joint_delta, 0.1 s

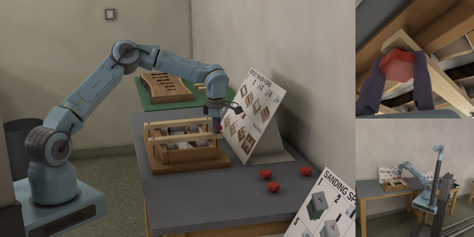R joints -10 53 -51 77 -114 -82 39, 639 -174 112, 0 1 -100, -87 -49 0, 32. Torso joints 500. Base. Camera -559 -1313 693, 63 71 -31, 74 -67 -5

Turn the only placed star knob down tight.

R479507471512527493736468 B500500500
